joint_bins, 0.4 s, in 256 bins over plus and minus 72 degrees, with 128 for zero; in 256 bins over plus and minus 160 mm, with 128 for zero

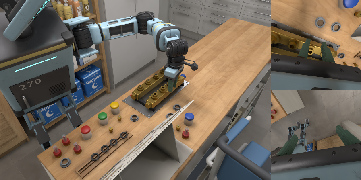R joints 40 133 6 116 -42 92 -157, 307 -394 344, 0 0 -100, 0 -100 0, 110. L joints 127 77 -102 96 -85 90 40, 460 492 113, 1 -3 -100, 35 -93 3, 32. Torso joints 438. Base. Camera 989 -93 763, -62 43 -65, 59 80 -3

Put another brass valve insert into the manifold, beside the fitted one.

128 128 128 128 128 128 128 255 126 124 129 126 131 126 158 74 128 128 128 128
